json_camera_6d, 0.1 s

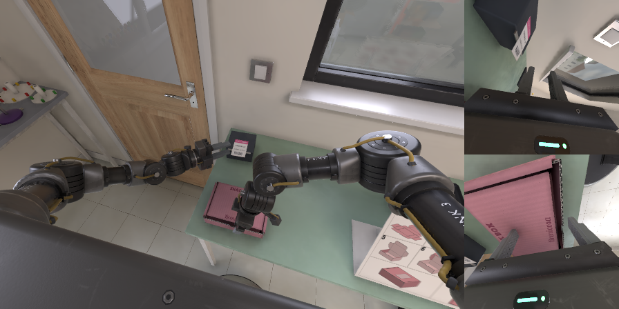R 29 211 699, -19 49 85, -26 81 -52, 100. L -21 -24 788, 88 -27 38, 5 -75 -66, 30. Base. Camera 1621, 0 -60 -80
{"right": {"position": [0.029, 0.211, 0.699], "rotation": [0.947, 0.321, 0.022, -0.263, 0.812, -0.522], "gripper": 0.100}, "left": {"position": [-0.021, -0.024, 0.788], "rotation": [-0.466, -0.601, 0.649, 0.049, -0.750, -0.659], "gripper": 0.030}, "base": [0.000, 0.000, 0.000]}

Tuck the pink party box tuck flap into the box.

{"right": {"position": [0.030, 0.208, 0.705], "rotation": [0.950, 0.312, 0.022, -0.260, 0.825, -0.501], "gripper": 0.079}, "left": {"position": [-0.021, -0.024, 0.788], "rotation": [-0.466, -0.601, 0.649, 0.049, -0.750, -0.659], "gripper": 0.030}, "base": [0.000, 0.000, 0.000]}
